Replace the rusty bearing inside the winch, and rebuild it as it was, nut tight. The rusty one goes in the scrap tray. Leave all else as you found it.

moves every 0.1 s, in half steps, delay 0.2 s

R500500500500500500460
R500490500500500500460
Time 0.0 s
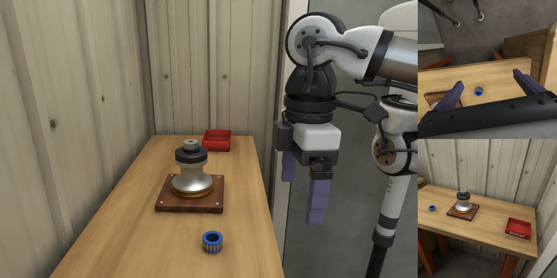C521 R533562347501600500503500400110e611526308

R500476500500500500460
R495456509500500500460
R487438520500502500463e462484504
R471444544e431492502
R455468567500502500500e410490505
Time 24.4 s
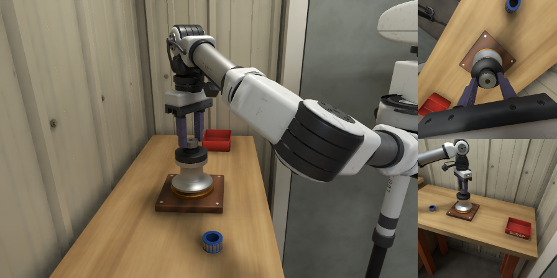C521 R487564412500600500435500424044e534534340

hold
hold
hold
R500502502
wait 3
R500500500500498500460
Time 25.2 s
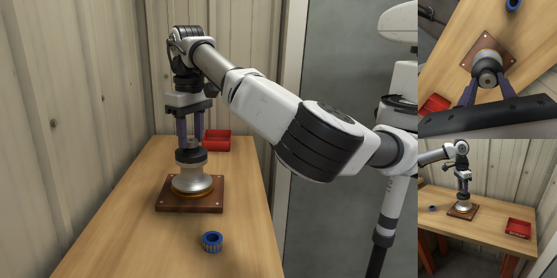C521 R487565412500600500435500424044e534534340

R500500500500492500460
R500500500500478500460
R500500500500460500460
R502500500500428500490
R502500500502398500490
R502500500502384500490
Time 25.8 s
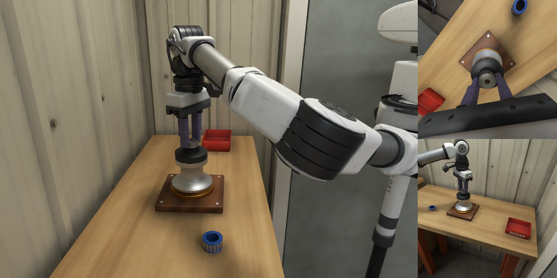C521 R487565412500600500454500411035e535532339

R500498500502382500500e520458501
R500498500502382500500
R500498500502382500500
R500498500502382500500e508488499
R500498500502382500500e502500498
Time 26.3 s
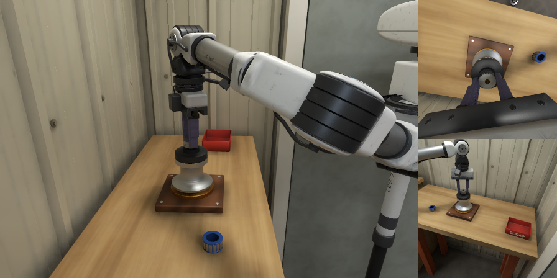C521 R487565411500600500546500411035e539524340

R500498500502382500500e500504498
R500498500502382500500e498506498
R500498500502382500500e500502498
R500498500502382500500e500502498
R500498500500382500500e502498500
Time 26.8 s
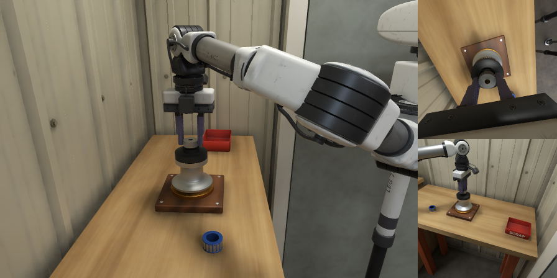C521 R487565411500600500600500499035e539522340

R500498500500382500500e500500500
R500498500502382500500e502496500
R500498500502382500500e502498500
R500498500502380500500e502496500
R500498500502380500500e498506498
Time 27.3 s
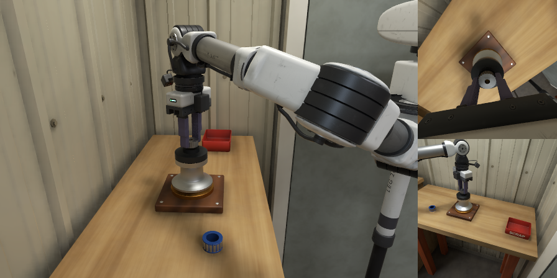C521 R487565411500600500537500593035e540522340

R500498500502382500500e500500500
R500498500502382500500e500504498
R500498500502382500500e504496497
R500498500502382500500e502502498
R500498500502382502500e506494499
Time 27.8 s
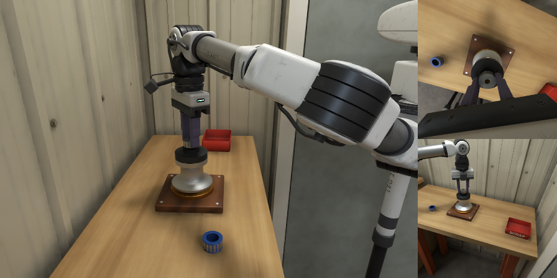C521 R487565411500600499443501582035e539522340

R500498500502386502500e510484500
R500498500502410502500e504496497
R500498498500440500500e497508496
R500498498500470500500
hold
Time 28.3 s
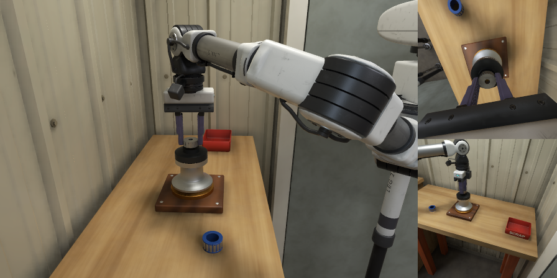C521 R487565412500600500400500491035e540521340

hold
R502498500500504500510
R502498500500508500509
R502498498500522500500
R500498498500542500500
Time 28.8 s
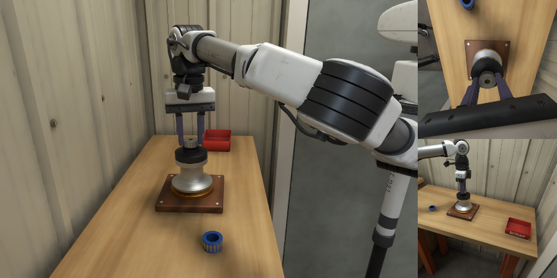C521 R487565412500600500401500483035e540521340

R500500500498574500500
R500502502498604500500
R500502500500616500500
R500502500500618500500e481544497
R500500500498620502500e490522500
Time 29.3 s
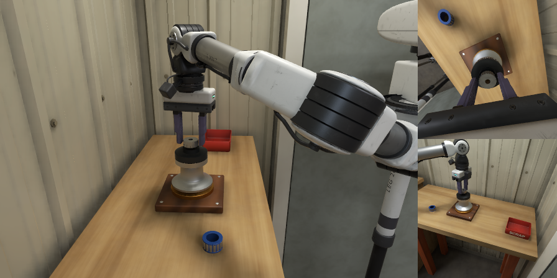C521 R487564411500600500411500545044e537527339

R500500500498620502500e498506500
R500500500498620500500e504492499
R500500500500620500500e500498500
R500500500500620500500e500500500
R500500500500620500500e500500500
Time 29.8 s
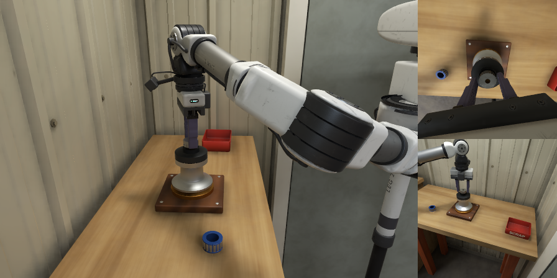C521 R487564411500600500500500600044e536530339

R500500500498620500500
R500500500498620500500e500500500
R500502500500618500500
R500500500500618500500e504494499
R500500502500620500500e502498500
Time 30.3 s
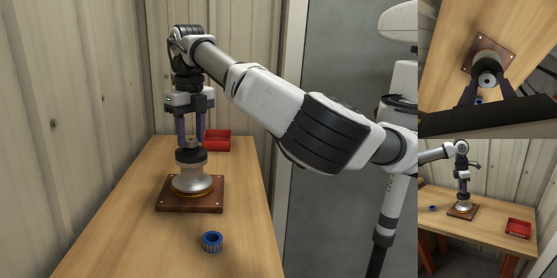C521 R487565411500600500589500545044e535531339

R500500500498620502500e504490499
R500500500498620502500e500500500
R500500500498620500500e500498500
R500502502500620498500e498500502
R500500500500614500500
